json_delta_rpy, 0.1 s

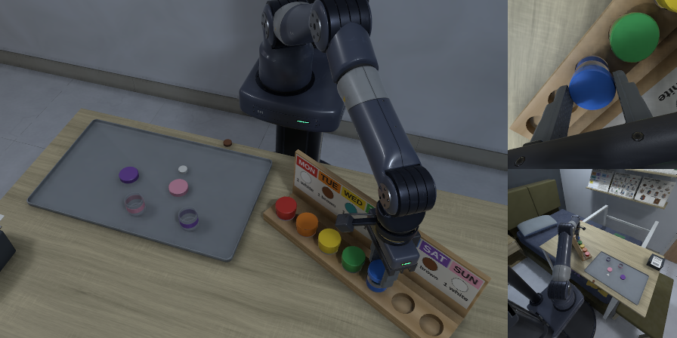R 597 354 77, 1 1 -100, -85 -53 -1, 45. Base. Camera 1118 302 871, -63 -24 -74, -34 94 -1

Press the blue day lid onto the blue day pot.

{"arm": {"position": {"x": -0.1, "y": 0.5, "z": -4.1}, "grip": 0.34}}
